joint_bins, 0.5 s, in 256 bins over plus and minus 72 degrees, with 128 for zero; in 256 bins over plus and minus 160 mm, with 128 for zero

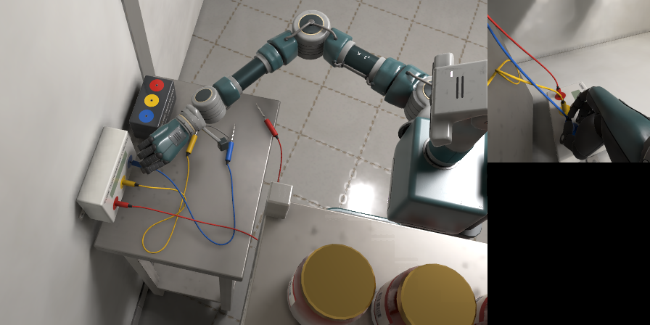R joints 86 29 -95 81 -159 -4 -151, 705 97 95, 72 42 -56, -3 82 58, 0, tips 18 37 105, 19 58 106, 6 43 73, -10 40 65, -22 39 59. Torso joints 600. Base. Camera 392 529 1211, 6 -41 -91, -98 -22 3

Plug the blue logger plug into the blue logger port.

129 127 127 125 128 126 129 0 129 137 124 130 119 124 129 128 123 128 129 123 128 129 124 128 128 128 128
